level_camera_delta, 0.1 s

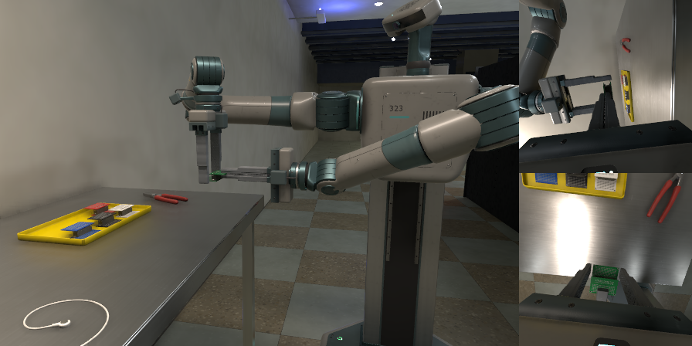R -126 160 907, 0 100 0, 26 0 96, 68. L -82 150 894, -97 0 25, 0 100 0, 0. Camera 274, 0 17 99, 100 0 0

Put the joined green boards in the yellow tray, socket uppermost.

R514494497 L500500500500500500499
